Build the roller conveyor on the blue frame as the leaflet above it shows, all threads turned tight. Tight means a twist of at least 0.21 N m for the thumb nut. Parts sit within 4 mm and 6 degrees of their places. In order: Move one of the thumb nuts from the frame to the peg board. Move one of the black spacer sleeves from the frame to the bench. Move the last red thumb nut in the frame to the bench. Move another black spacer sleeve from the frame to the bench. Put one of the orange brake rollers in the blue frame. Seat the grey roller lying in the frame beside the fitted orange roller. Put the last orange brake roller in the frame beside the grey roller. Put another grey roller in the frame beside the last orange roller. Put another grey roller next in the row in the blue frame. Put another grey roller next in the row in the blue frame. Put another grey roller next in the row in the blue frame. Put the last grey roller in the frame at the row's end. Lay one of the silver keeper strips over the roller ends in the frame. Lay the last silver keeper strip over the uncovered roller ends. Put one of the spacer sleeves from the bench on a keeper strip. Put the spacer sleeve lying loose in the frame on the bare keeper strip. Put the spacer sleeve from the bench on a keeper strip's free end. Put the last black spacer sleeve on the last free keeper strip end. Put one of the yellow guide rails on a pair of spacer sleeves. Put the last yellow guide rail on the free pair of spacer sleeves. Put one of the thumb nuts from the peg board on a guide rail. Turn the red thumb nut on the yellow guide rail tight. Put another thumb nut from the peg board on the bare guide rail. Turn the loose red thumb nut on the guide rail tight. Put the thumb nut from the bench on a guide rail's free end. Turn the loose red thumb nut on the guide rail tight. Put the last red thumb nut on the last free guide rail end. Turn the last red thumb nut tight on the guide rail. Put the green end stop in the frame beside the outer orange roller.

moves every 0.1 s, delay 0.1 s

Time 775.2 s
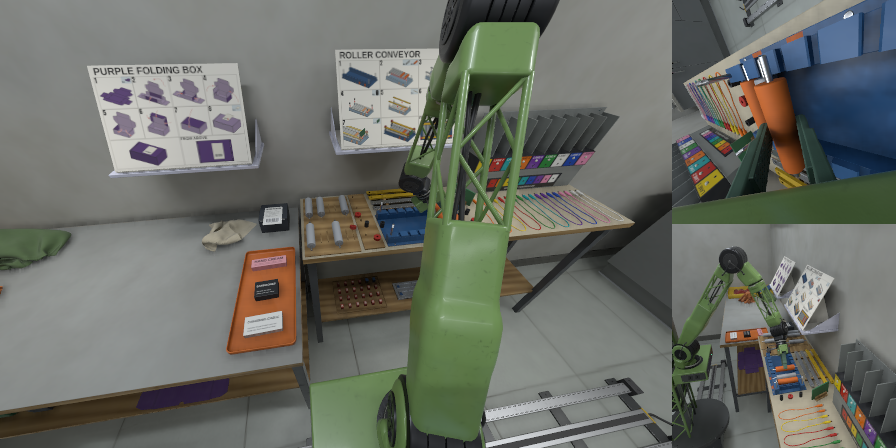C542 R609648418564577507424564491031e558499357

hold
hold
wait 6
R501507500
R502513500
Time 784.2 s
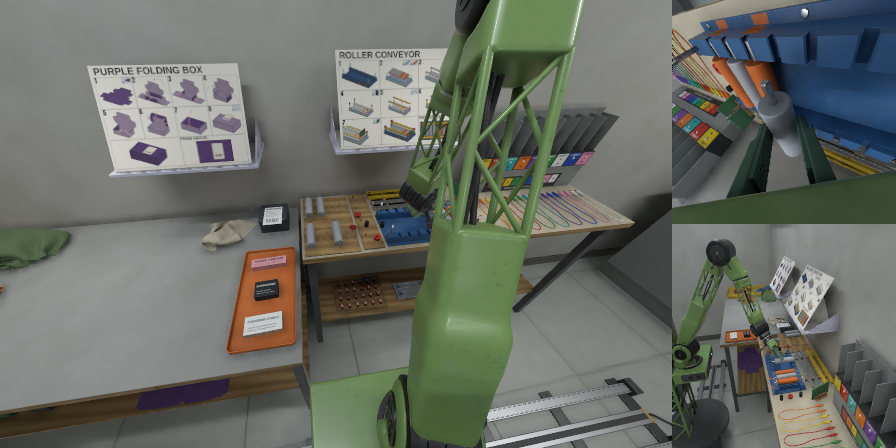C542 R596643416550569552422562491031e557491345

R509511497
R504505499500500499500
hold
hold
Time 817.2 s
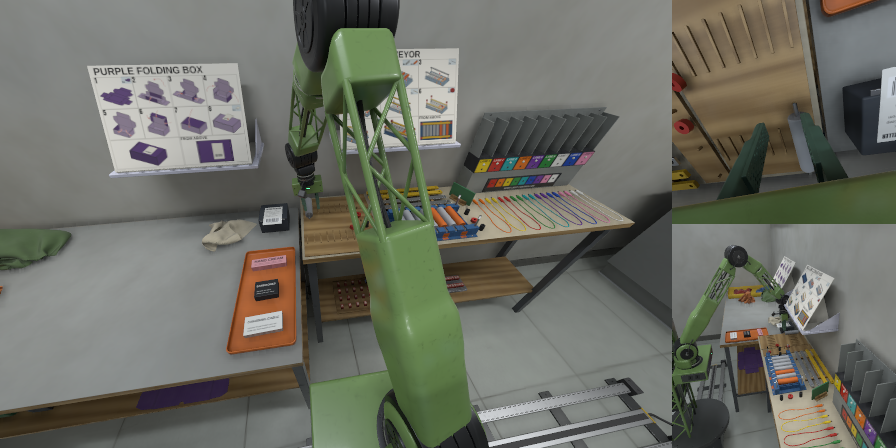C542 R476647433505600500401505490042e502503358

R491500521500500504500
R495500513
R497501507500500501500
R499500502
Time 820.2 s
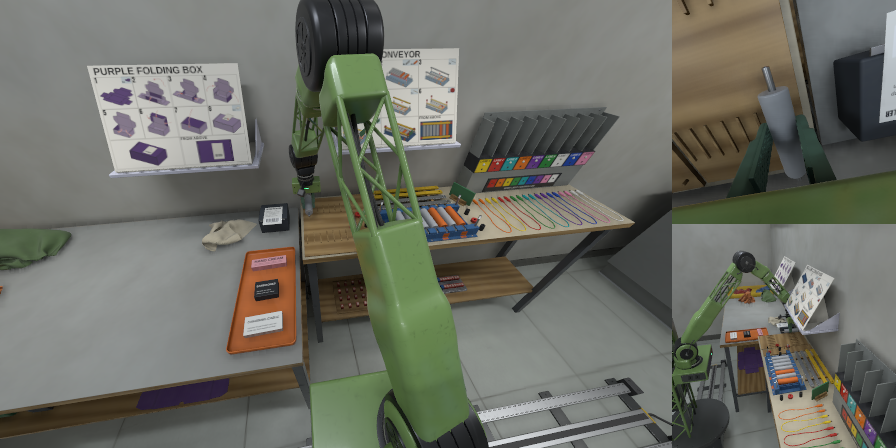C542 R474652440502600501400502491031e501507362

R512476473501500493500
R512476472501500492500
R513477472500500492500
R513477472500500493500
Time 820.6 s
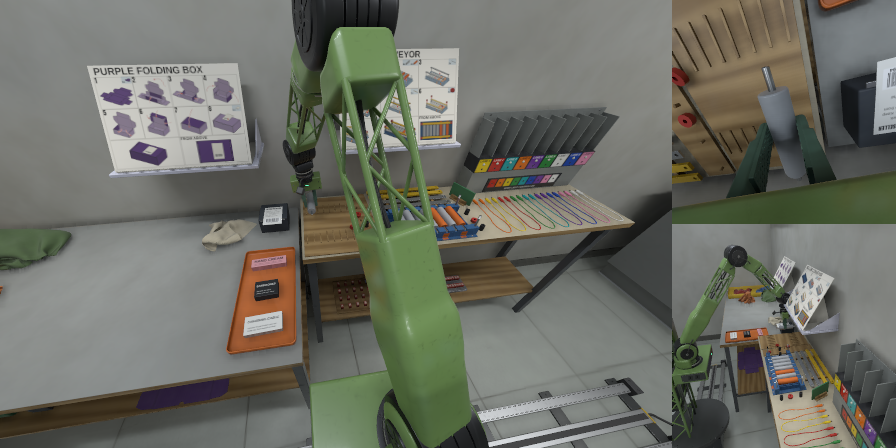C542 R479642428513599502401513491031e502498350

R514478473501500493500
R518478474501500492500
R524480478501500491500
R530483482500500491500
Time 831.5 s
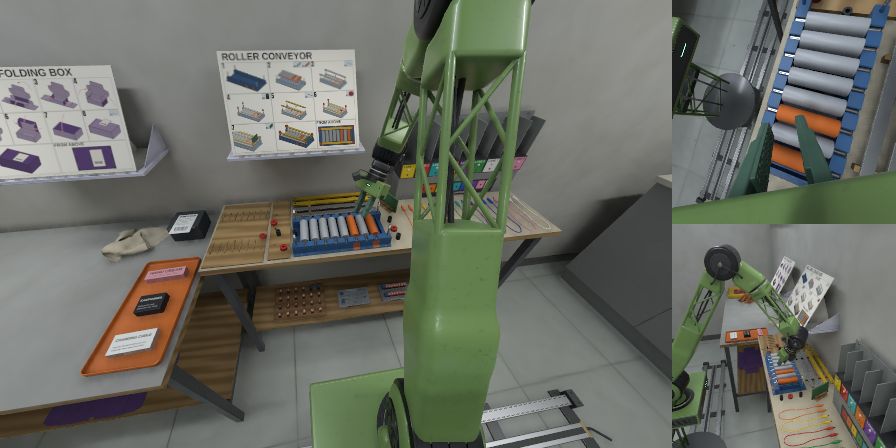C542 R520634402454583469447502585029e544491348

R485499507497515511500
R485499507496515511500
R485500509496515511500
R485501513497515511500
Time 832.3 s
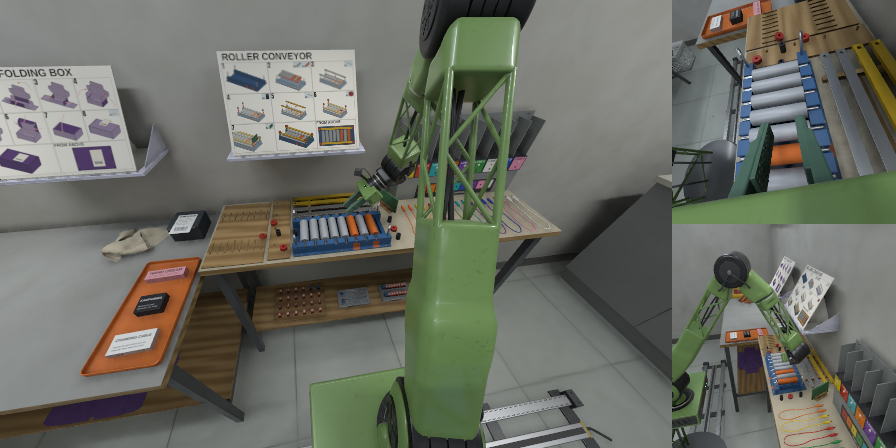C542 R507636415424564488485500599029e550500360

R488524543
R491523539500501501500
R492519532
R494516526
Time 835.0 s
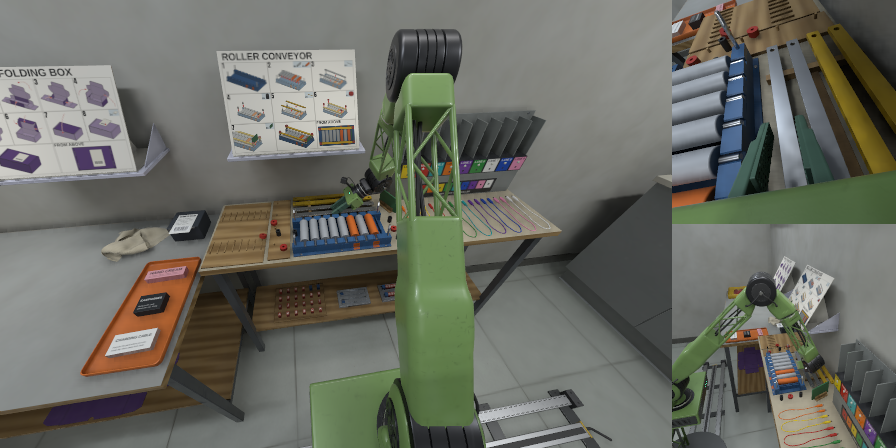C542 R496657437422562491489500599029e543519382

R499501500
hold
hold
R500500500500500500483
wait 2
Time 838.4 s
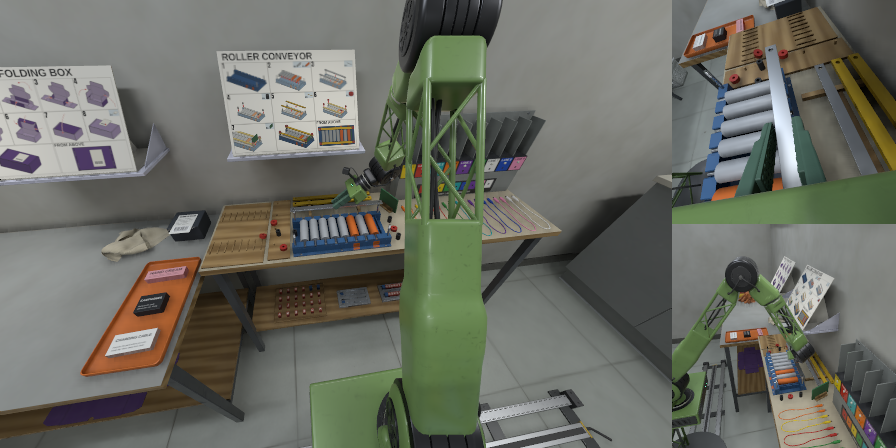C542 R497639423422562491489500599021e544503365

hold
hold
R501504500
R501507500
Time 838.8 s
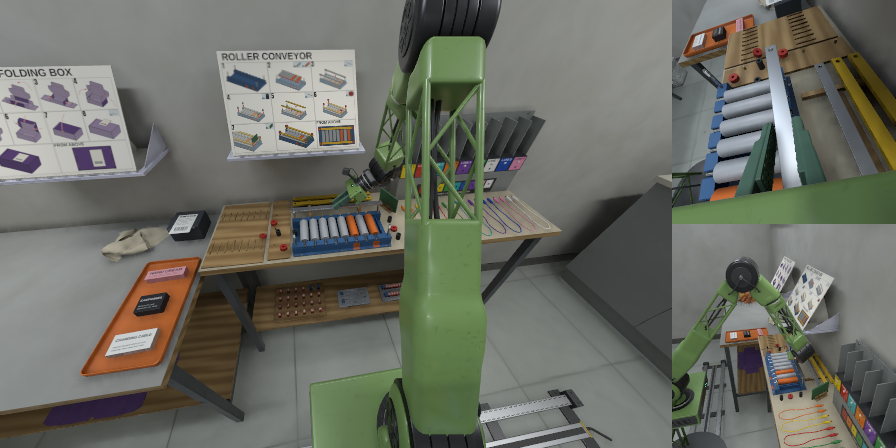C542 R497639423422562491489500599021e544504365

R500509501
R500507500
R500504500
R500501500
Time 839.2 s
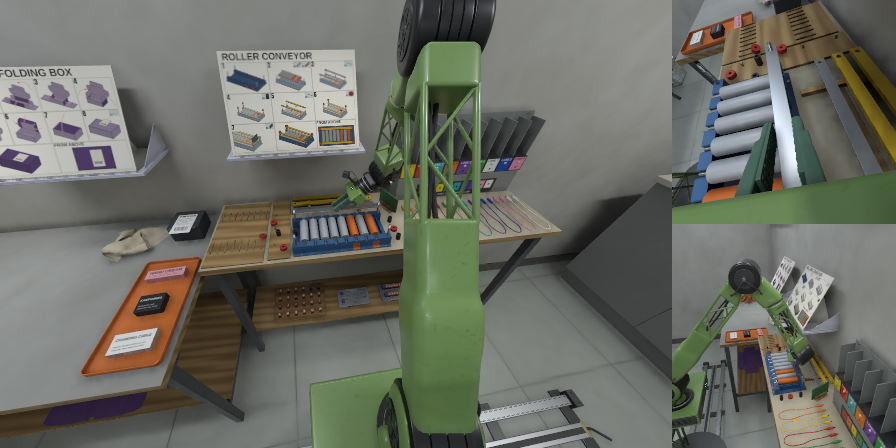C542 R497642423422562491489500599021e544505367

hold
hold
R500507500
R500514500
R500516500
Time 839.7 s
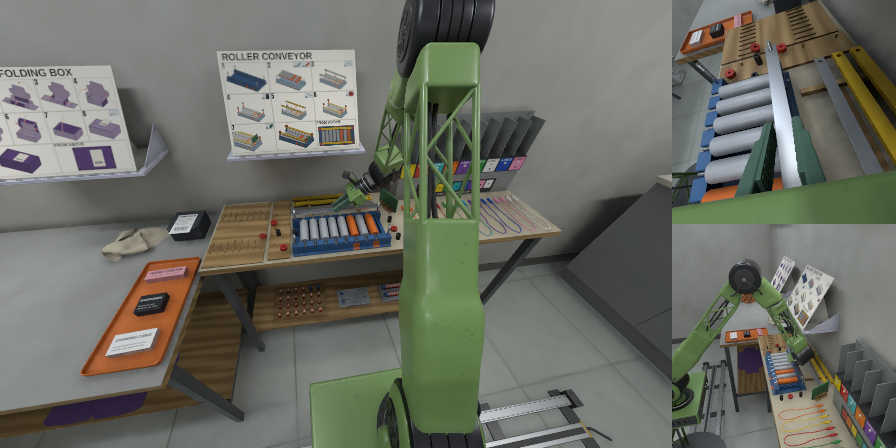C542 R497645423422562491489500599021e544507369

R500513500
R500511500
R500508500
hold
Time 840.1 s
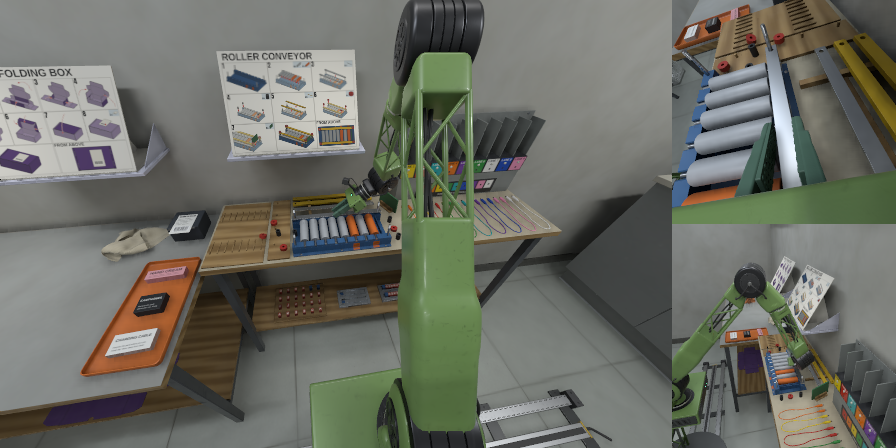C542 R497650423422562491489500599021e544510373

hold
R500501500500500500510
R500501500500501500506
hold
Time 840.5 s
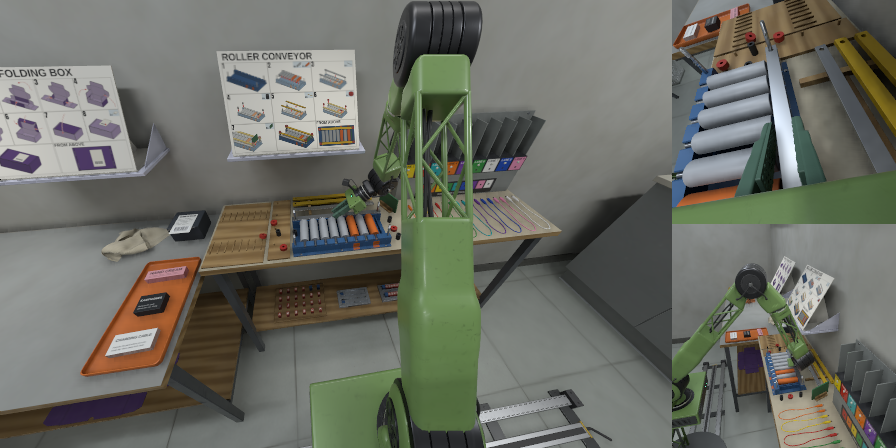C542 R497650423422561492490500599027e544510373

R500501501
R500499501
R500491503
R501484507
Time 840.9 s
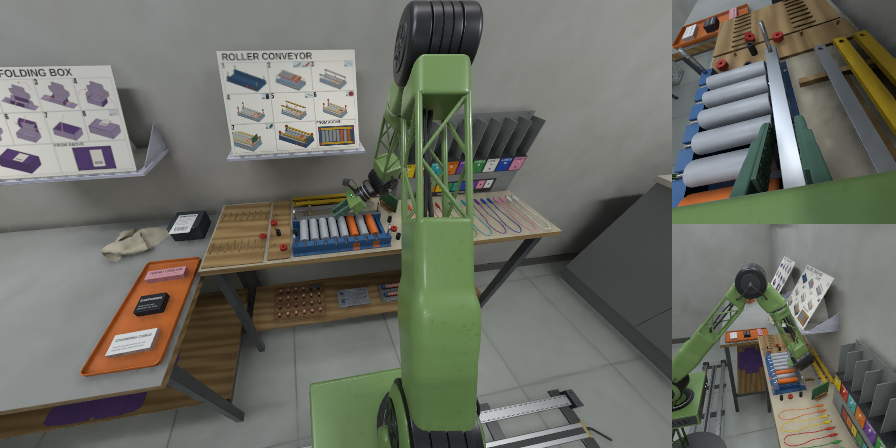C542 R497649423422562492490500599027e544509372

R503489518500499500500
R504500530
R504507536
R504505534
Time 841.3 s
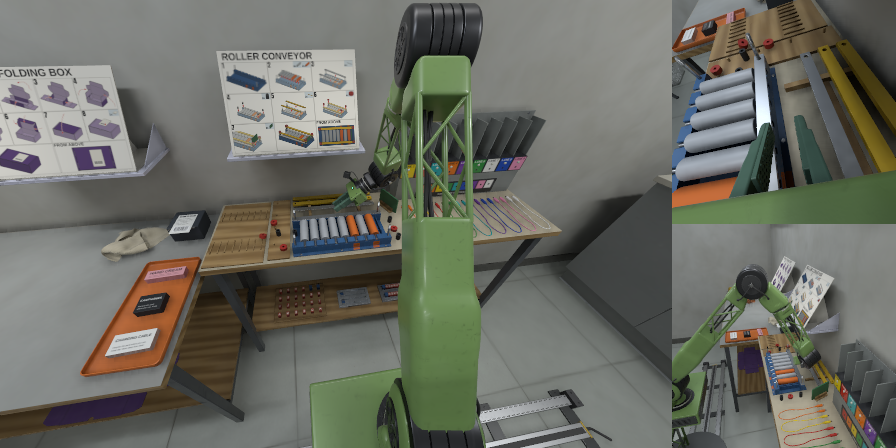C542 R499647434422562491489500599027e545512375

R504505531
R504505527
R502503520
R501502513
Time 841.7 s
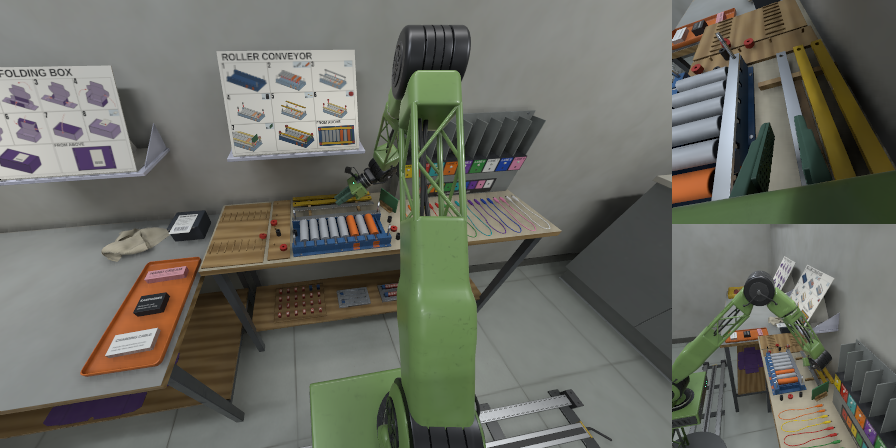C542 R501649446422562491489500599027e547518381

hold
R501501501
hold
hold
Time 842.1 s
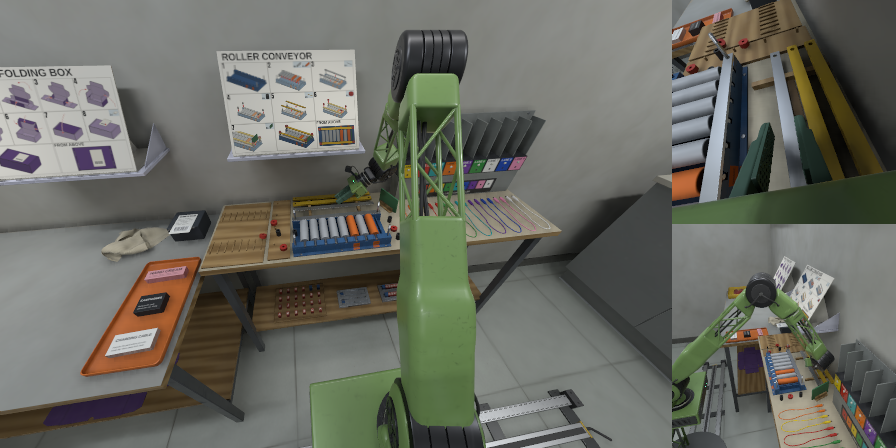C542 R501649447422562491489500599027e547519382

hold
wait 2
R494507500500500500503
R488513499500500500503
R486516499
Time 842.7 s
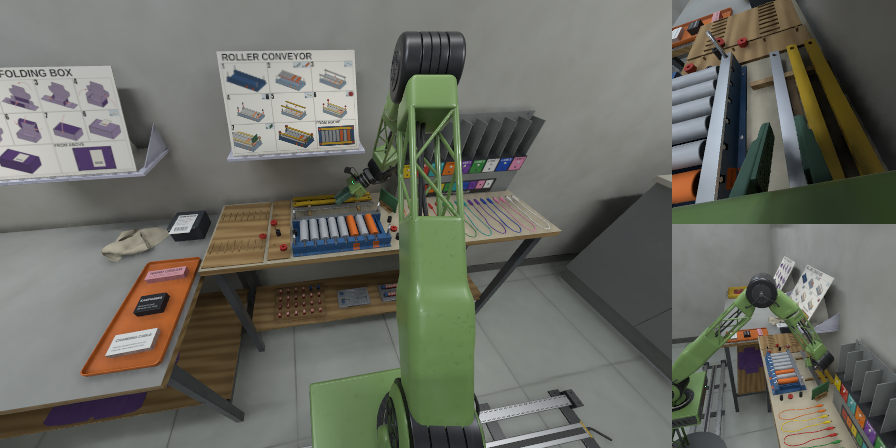C542 R499652447422562491489500599030e545521384

R488514498
R491511499
R494507499
hold
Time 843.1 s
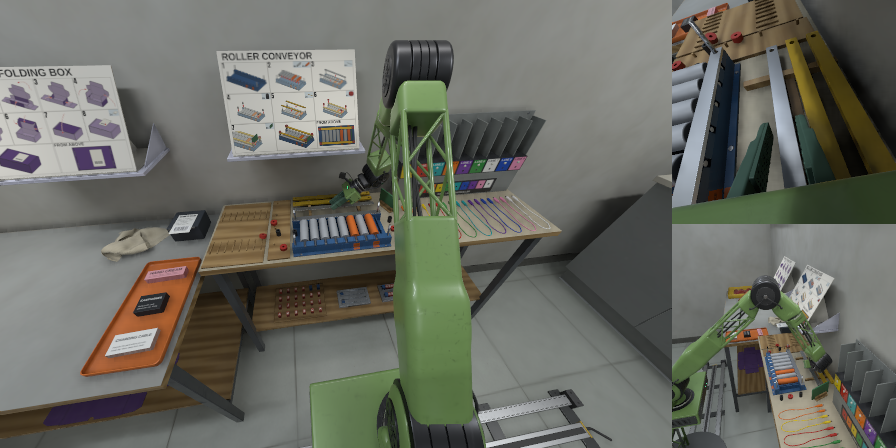C542 R494657447422562491489500599030e543523386

hold
R500500500
hold
R500500500500499500482
R500500500
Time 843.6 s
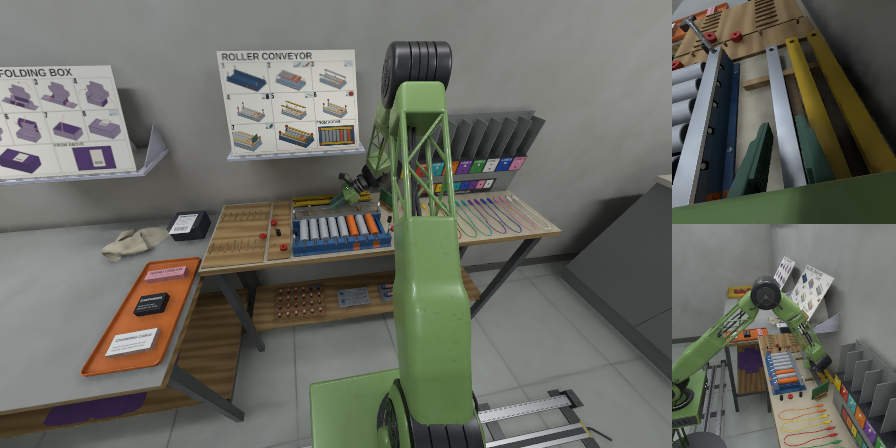C542 R494657447422562491488500599027e543524387

hold
hold
hold
hold
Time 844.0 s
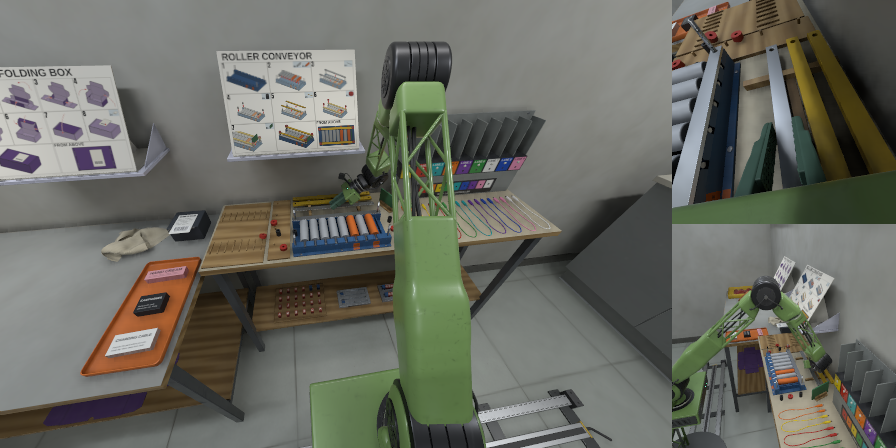C542 R494657447422562491488500599021e543524387

R500499499
R500489496
R501477492
R502470486
R503469481
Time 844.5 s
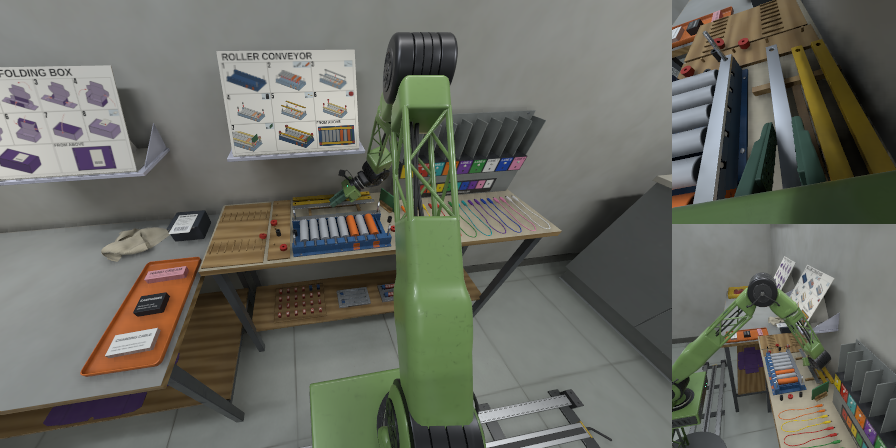C542 R495649443422562491488500599021e543517381

R504468478
R504468478500500500500
R504472475
R504476472
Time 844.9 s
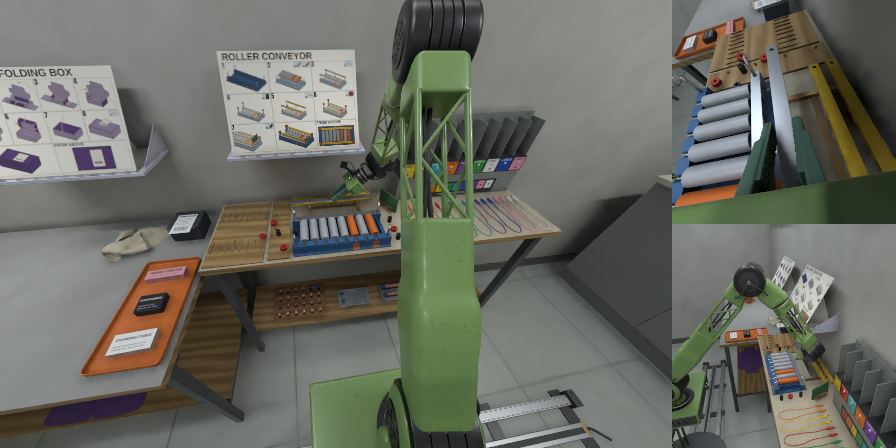C542 R496636433422562491489500599021e543506368

R505482468
R505489465500500500500
R506496463
R506500462
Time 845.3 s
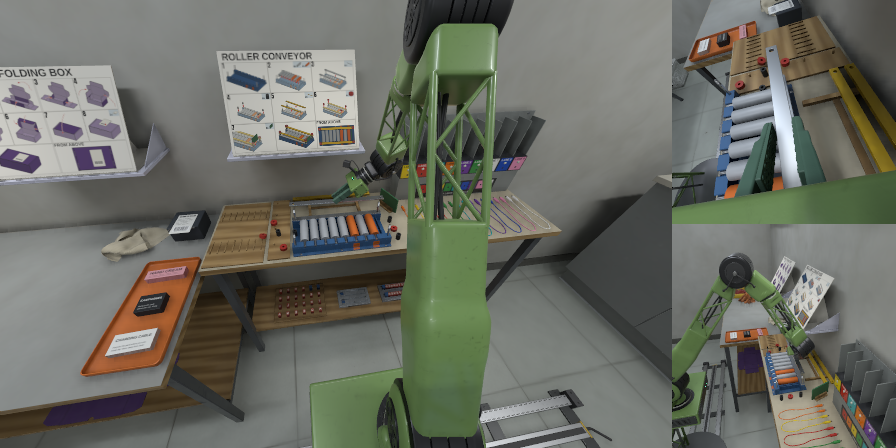C542 R497631418422562492489499599021e544498357

R505504463
R505504463
R506505463
R506505463
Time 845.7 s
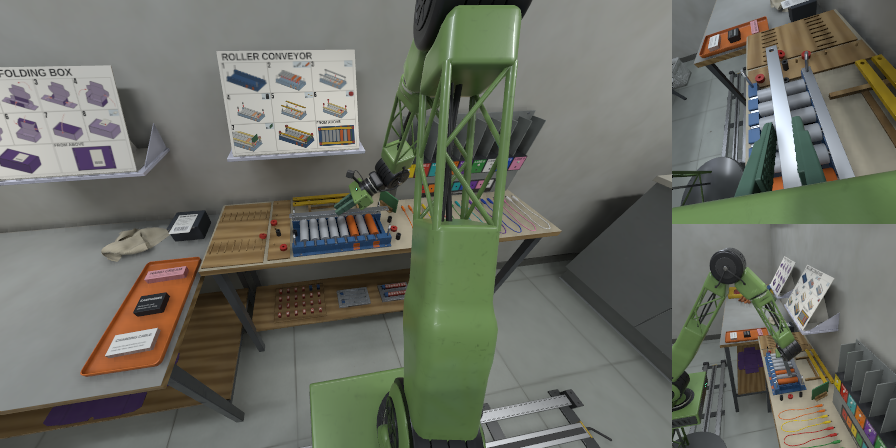C542 R499633402422562492489499599021e546493350

R505504466
R504504471
R503503479
R502502487
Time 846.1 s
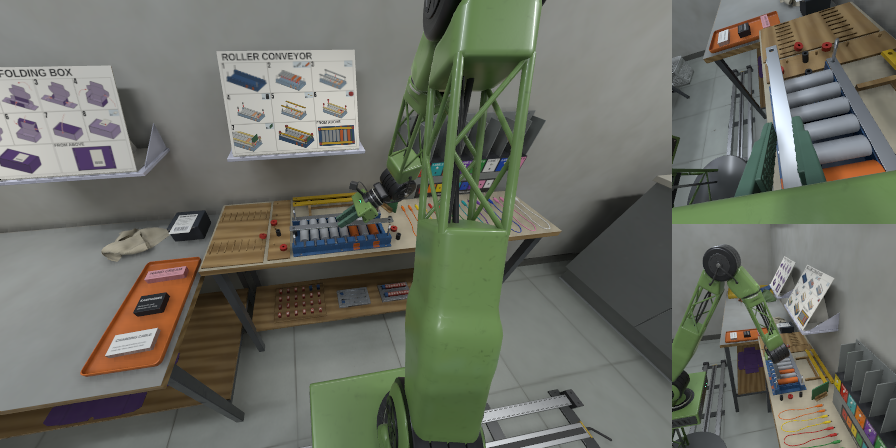C542 R501635390422562492489500599021e547491346

R501500493
hold
R500500500
hold
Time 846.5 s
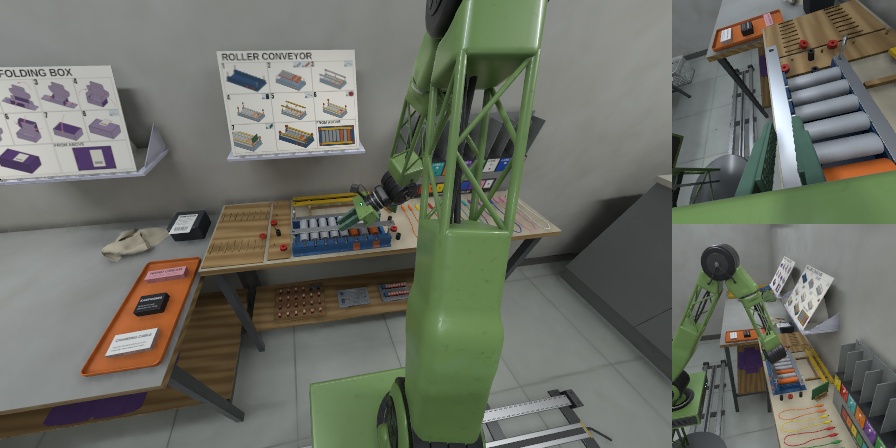C542 R501635388422562491489500599021e547490346

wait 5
R500501501
R500502501499501500500
R500505500
R500507500
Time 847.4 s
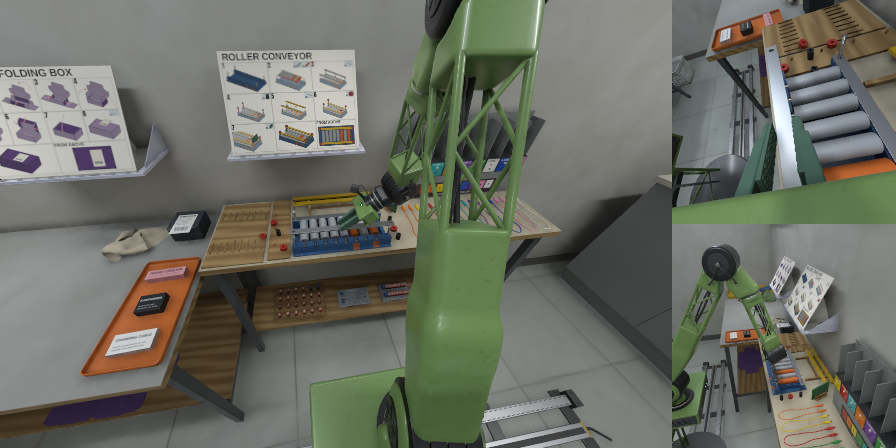C542 R501636388422562491490501599021e547491347

R500508500
R500507500
hold
hold
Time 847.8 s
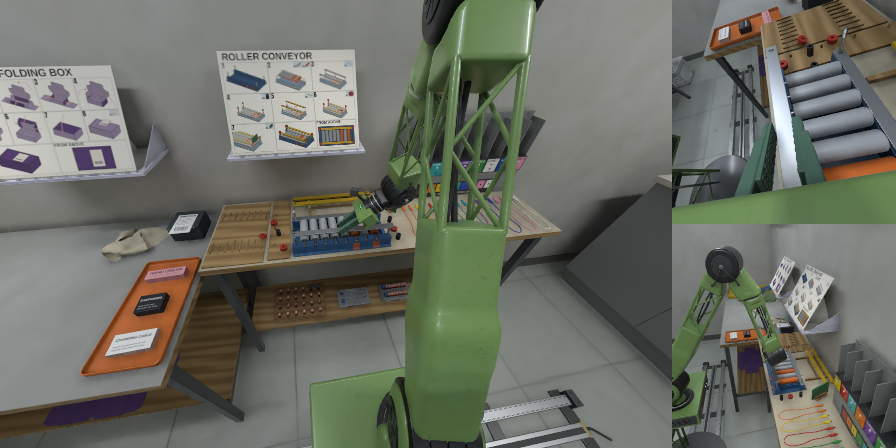C542 R501639388422561491490501599021e547493350

hold
R500504500
R500507499
R500508500
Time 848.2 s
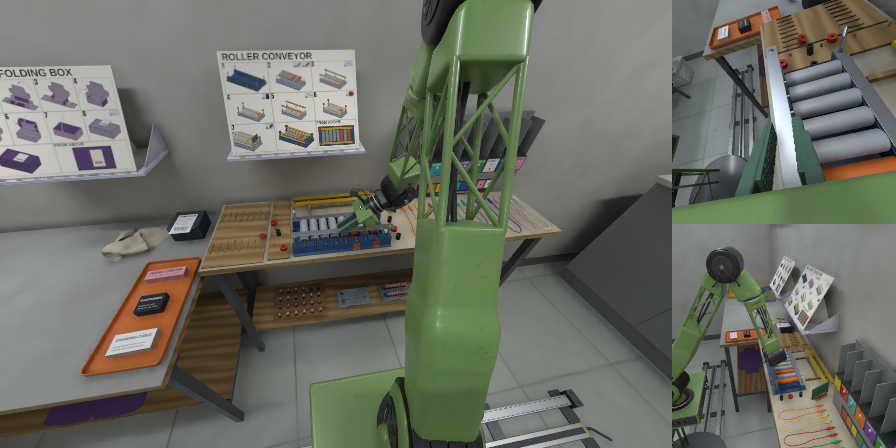C542 R501640388422562491490501599021e547494351

R500507500
hold
hold
hold
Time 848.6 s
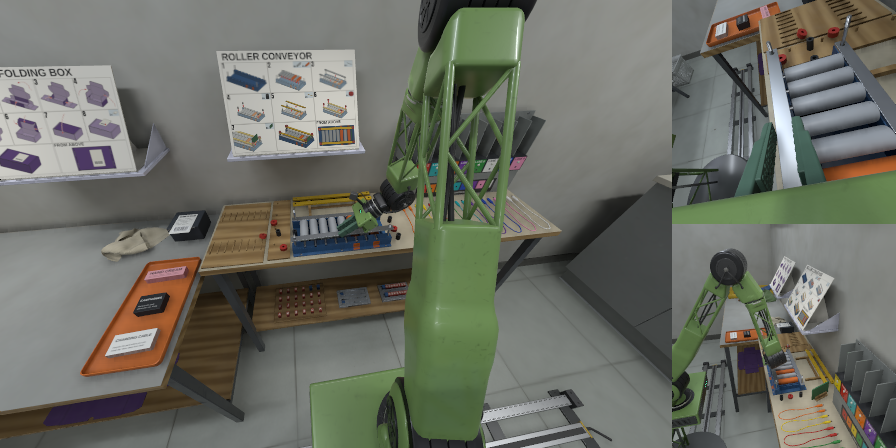C542 R501642388422562491490501599021e547495353

hold
hold
R500500500
R499500500
R499500500
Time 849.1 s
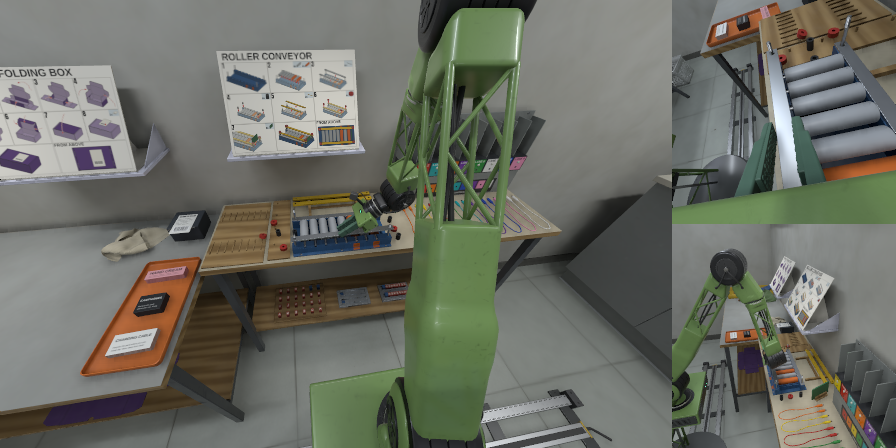C542 R501642388422562491490501599021e547495353

R501500501
hold
R502500500
hold
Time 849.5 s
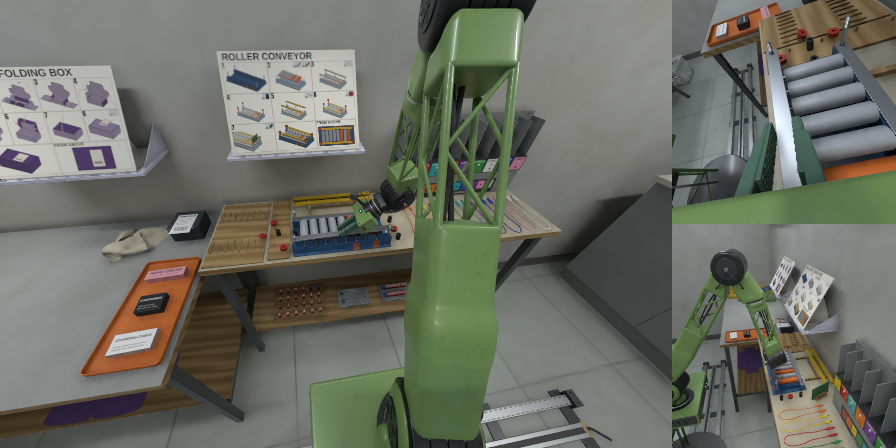C542 R501642388422561491490501599021e548495353

R501500499
hold
R500500499
hold
R499499500
hold
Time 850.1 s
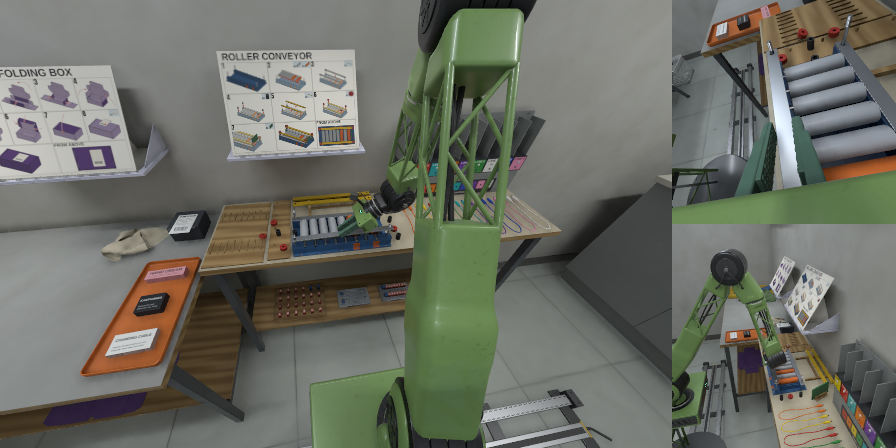C542 R501642388422562491489501599021e547495353

R499500501
R501500501
R502500501
R501501500
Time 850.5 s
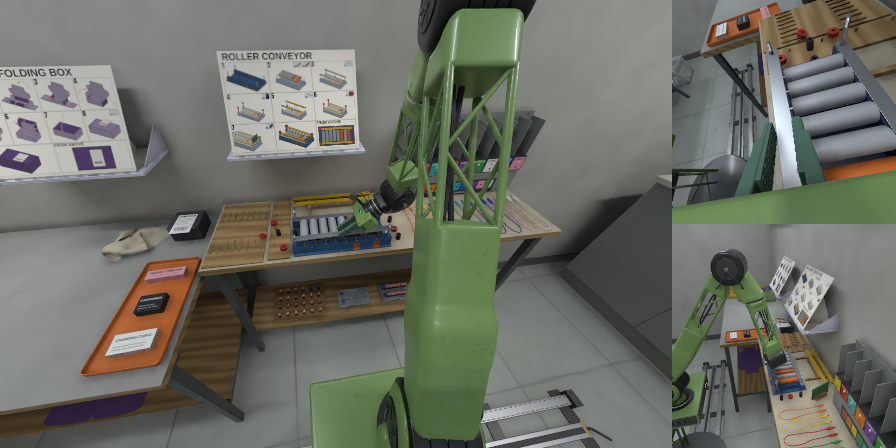C542 R501642388422562491490501599021e547495353

hold
R500502499
hold
R500501500
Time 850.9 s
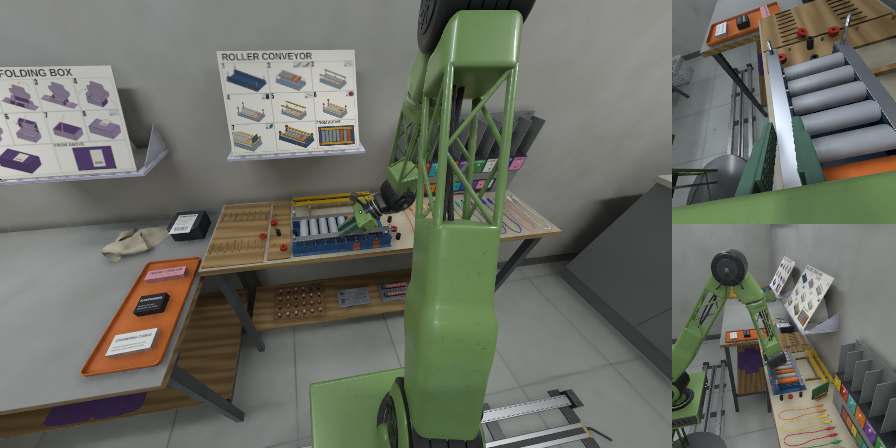C542 R501643388422562491490501599021e547496354

hold
hold
R500509500
R500517500
R500518500
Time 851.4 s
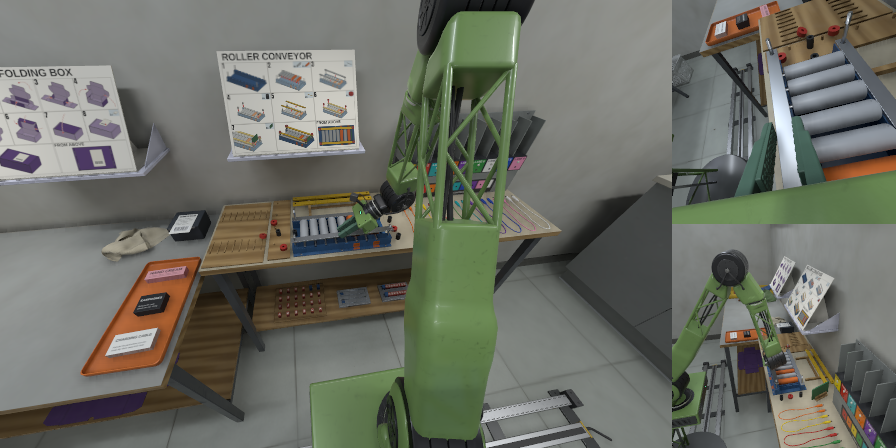C542 R501646388422562491490501599021e548498358

R500511499
R500506500
hold
hold
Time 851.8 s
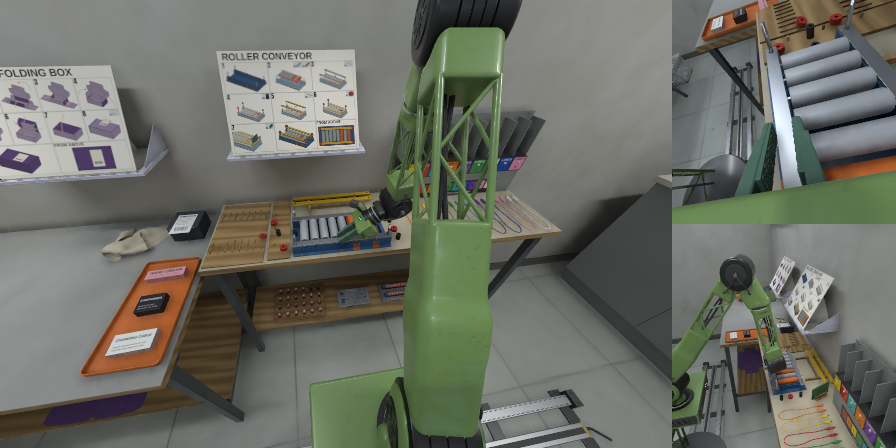C542 R501650388422561491490501599021e548500361

R500500500500500500510
R500500500500500500506
hold
hold
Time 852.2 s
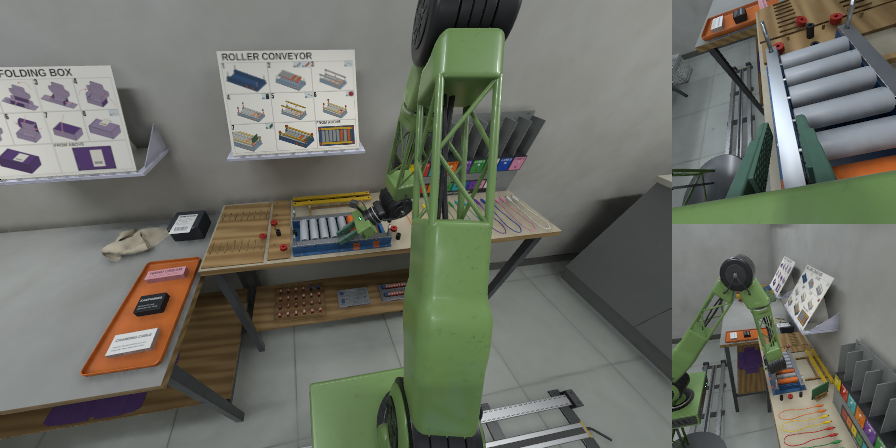C542 R501650388422561491490501599027e548500361

R501499500
R503490500501499499500
R508482501502497497500
R519482503504494494500
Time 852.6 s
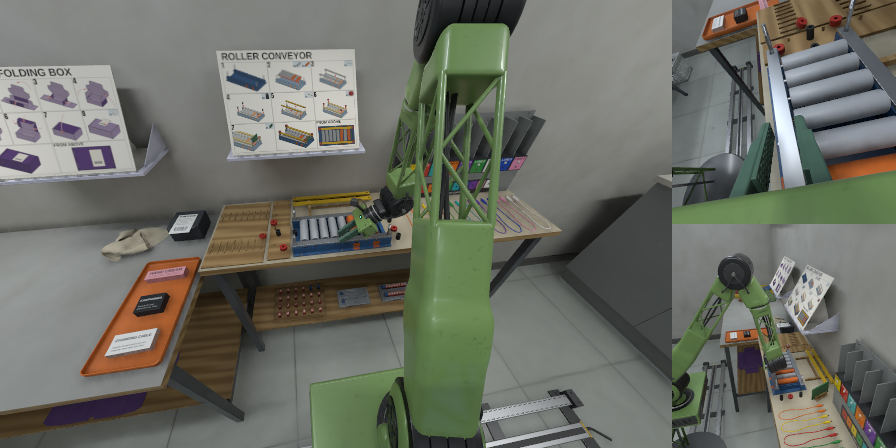C542 R502646388423563491488499599027e548497356

R531489506506491490500
R537492506507489488500
R538492506507489488500
R538492507507489488500
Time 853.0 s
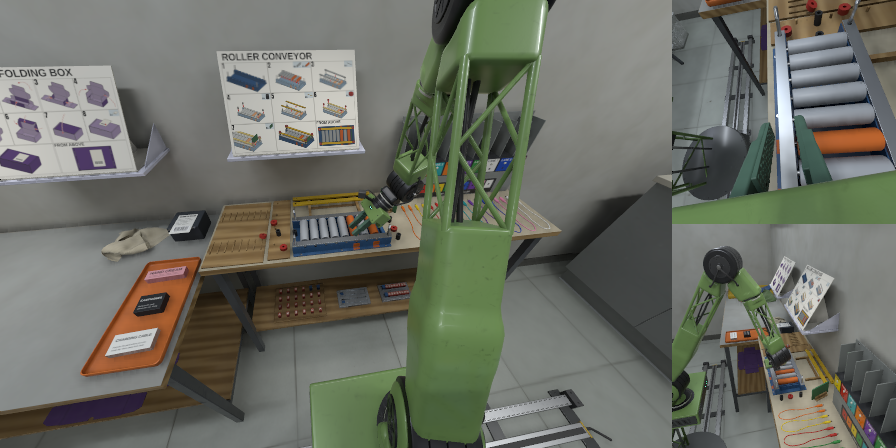C542 R517642390436575487473494596027e551491346

R538491507507489487500
R538491507508489487500
R538492508508488487500
R539492508507488487500
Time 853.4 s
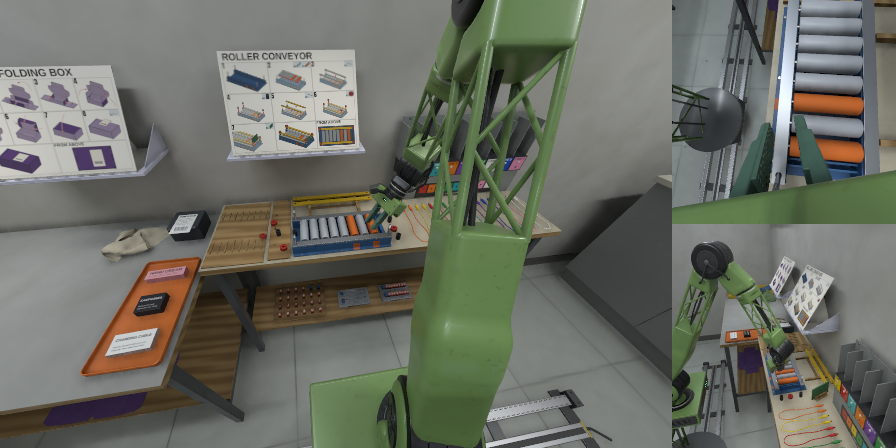C542 R534638393453587486455490589027e553486338

R538493508507489487500
R536496508507489487500
R533500507507489487500
R530507507507489487500
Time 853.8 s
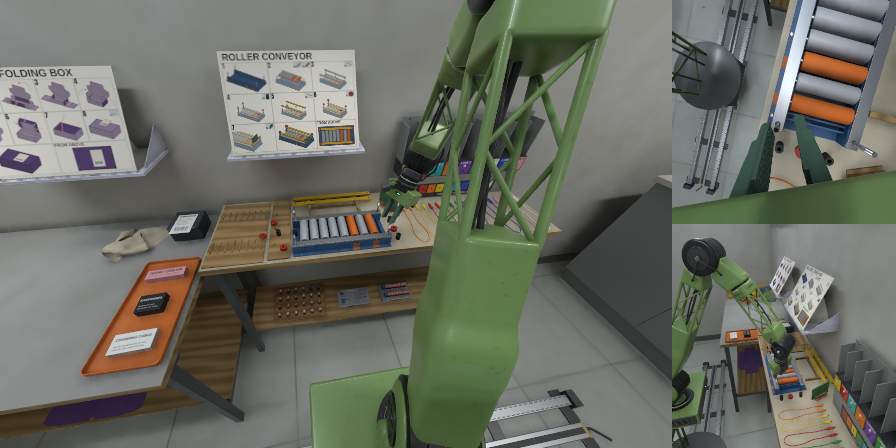C542 R550636395473596489440492579027e554484333

R527512506507489487500
R522518505507489488500
R517521504506490489500
R512521503505492491500
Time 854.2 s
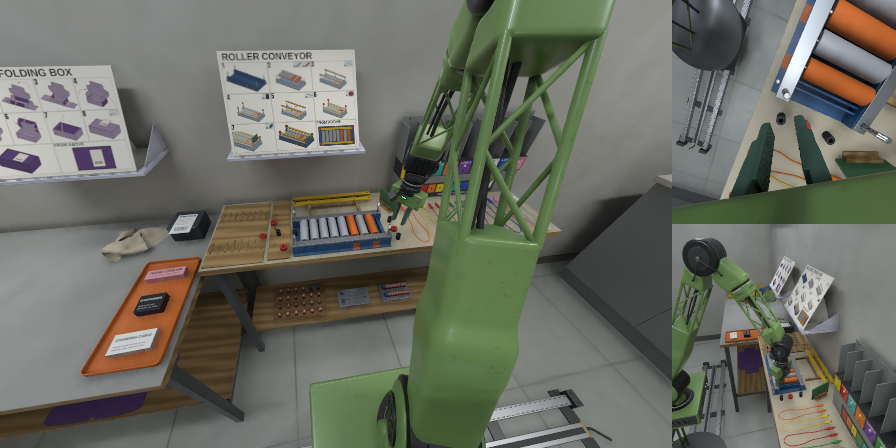C542 R560643398491600496427497568027e554485335

R508518503504494493500
R505513501503495495500
R503508501502497497500
R501505500
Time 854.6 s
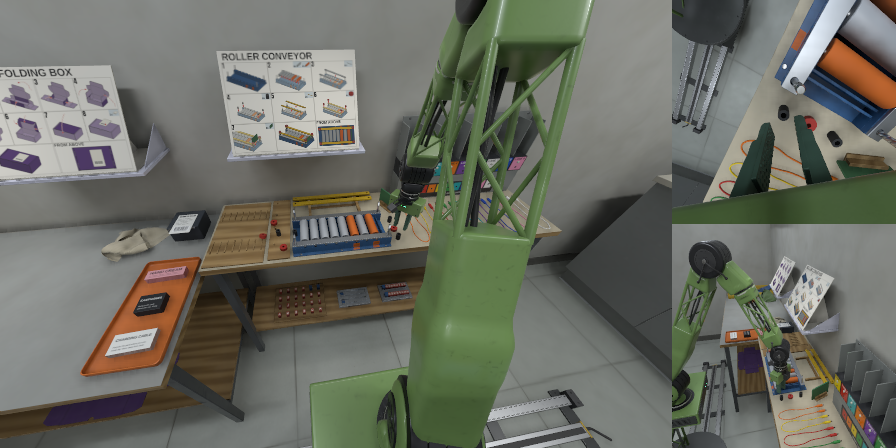C542 R562649398499600500422500563027e553487339

hold
R500500500
hold
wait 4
R501511499501500499505
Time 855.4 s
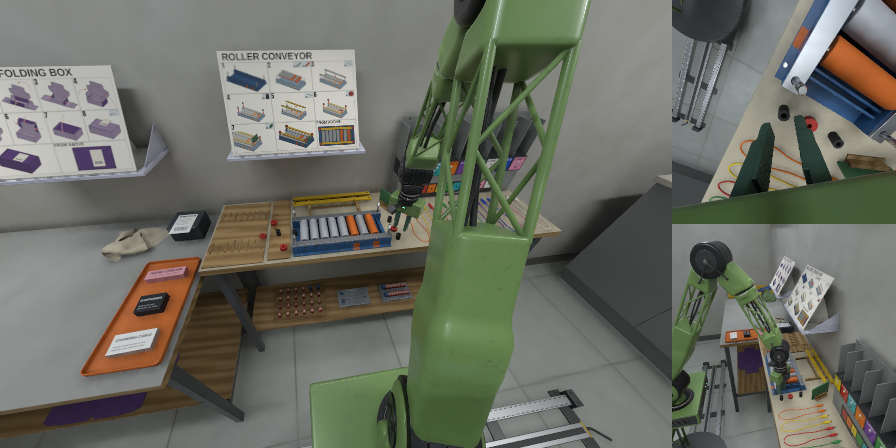C542 R562649398500600500422500563027e553487339

R501521499
R501525500
R501521500
R500516500
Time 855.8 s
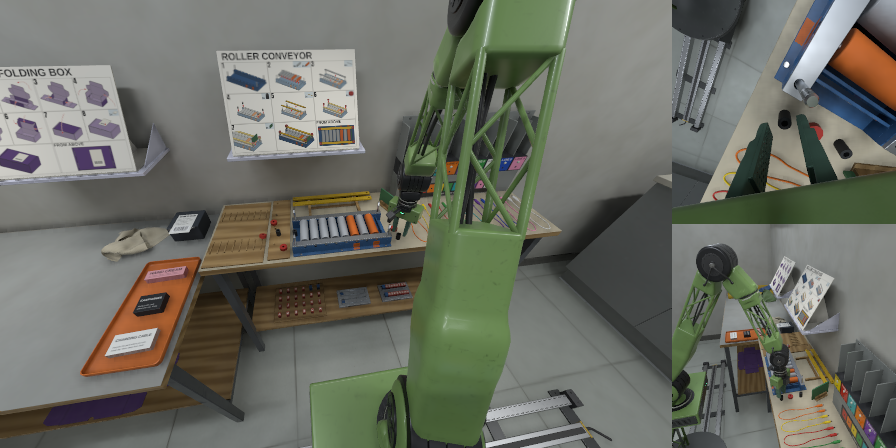C542 R563658398500600501422500563032e554492347

R500511500
hold
hold
hold
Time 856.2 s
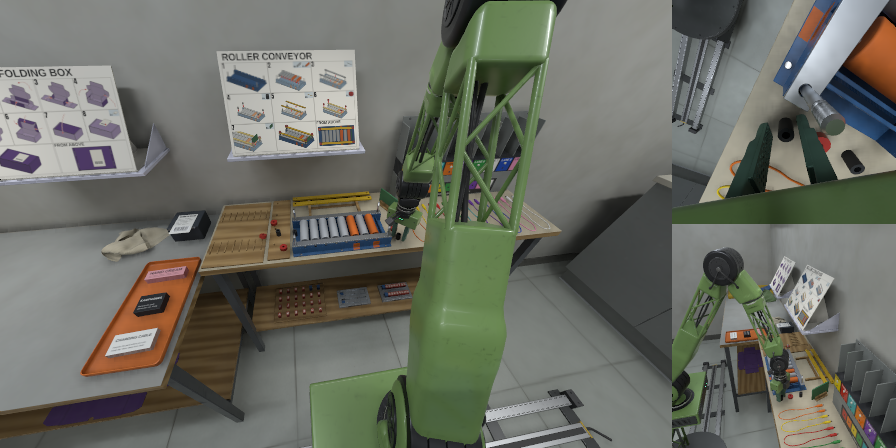C542 R563661398500600501422500563032e555493349

hold
R500500501500500500477
hold
hold
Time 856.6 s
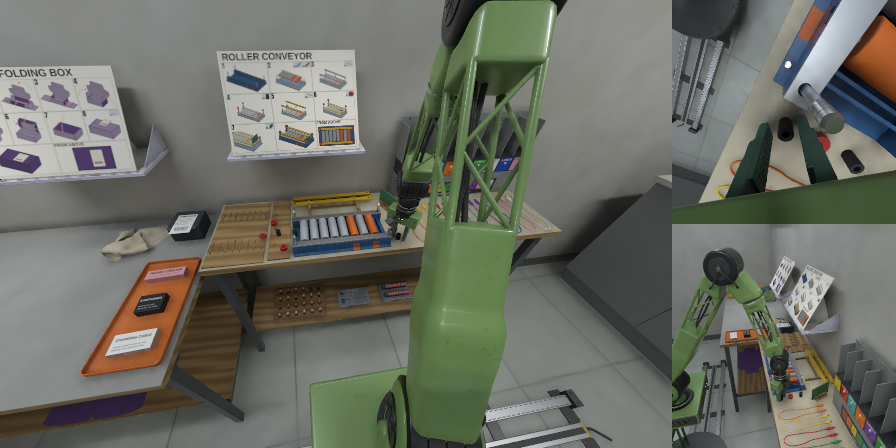C542 R563661398500600501422500563026e555493349

hold
hold
hold
R499499500500499500500
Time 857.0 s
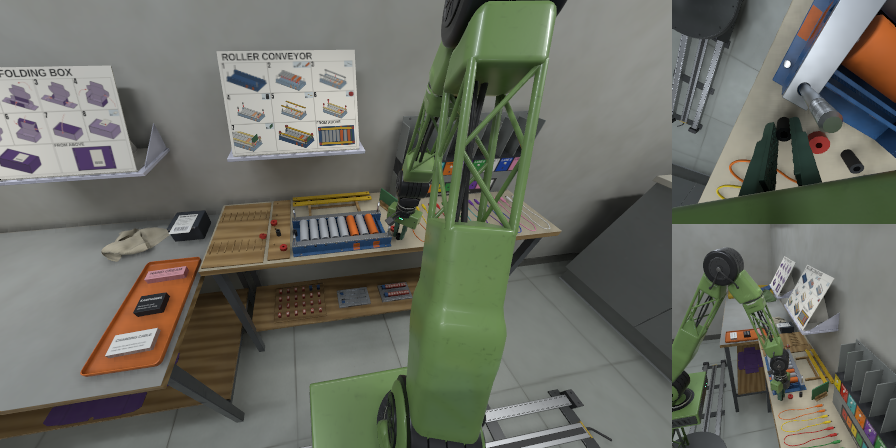C542 R563661398500600501422500563016e555493349

R498490502500498500500
R496481506500495500500
R492477512500490500500
R488479520500485500500
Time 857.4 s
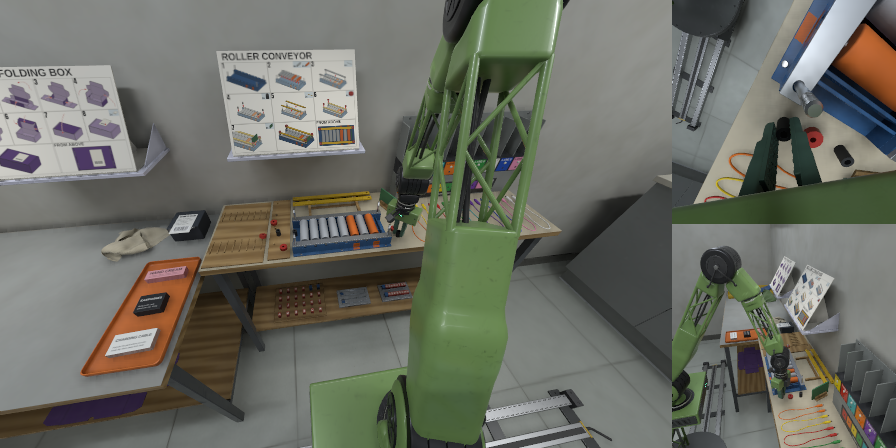C542 R561656400500600501419500558016e553490345

R486479523500482500500
R486479523500482500500
R486479523500482500500
R486480523500482500500
